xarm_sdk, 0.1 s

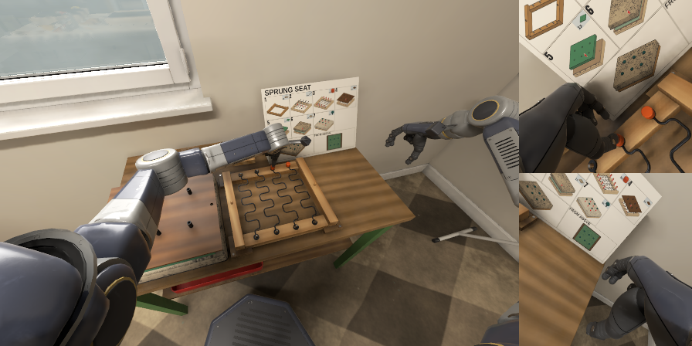R 654 -354 172, 0 0 -100, 90 43 0, 72, tips 15 3 125, 23 90 126, 6 91 126, -10 40 66, -21 39 60. L 644 66 56, 0 0 -100, -97 -24 0, 14, tips 15 -26 124, 15 -67 126, 6 -43 74, -10 -40 66, -21 -39 60. Base. Head 11 50. Camera 110 14 611, 63 13 -77, 19 -98 0
right.set_servo_cartesian([653.9, -354.3, 171.8, -179.9, 0.0, 115.6])
right.set_gripper_position(639)
right.move_thumb(15.0, 3.1, 124.6)
right.move_index(23.5, 89.8, 125.7)
right.move_middle(6.0, 90.7, 125.7)
right.move_ring(-10.2, 40.2, 65.9)
right.move_little(-21.3, 39.1, 59.5)
left.set_servo_cartesian([643.8, 65.6, 56.4, 180.0, -0.1, -76.1])
left.set_gripper_position(123)
left.move_thumb(15.3, -26.3, 124.0)
left.move_index(15.3, -67.3, 125.6)
left.move_middle(5.9, -43.0, 73.5)
left.move_ring(-9.8, -39.9, 65.7)
left.move_little(-21.1, -39.0, 59.6)
base.move(0.0, 0.0, 0.0)
head.move(11.2, 49.8)

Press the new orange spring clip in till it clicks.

right.set_servo_cartesian([653.5, -354.5, 171.8, -179.8, 0.0, 115.6])
right.set_gripper_position(644)
right.move_thumb(15.1, 2.8, 124.6)
right.move_index(23.4, 89.4, 125.7)
right.move_middle(6.0, 90.9, 125.8)
right.move_ring(-10.3, 40.4, 65.3)
right.move_little(-20.9, 39.1, 59.5)
left.set_servo_cartesian([642.5, 67.4, 40.2, 179.9, 0.0, -76.0])
left.set_gripper_position(125)
left.move_thumb(15.7, -26.4, 124.2)
left.move_index(15.2, -67.2, 125.6)
left.move_middle(5.7, -43.2, 73.8)
left.move_ring(-9.8, -39.9, 66.0)
left.move_little(-20.9, -39.0, 59.7)
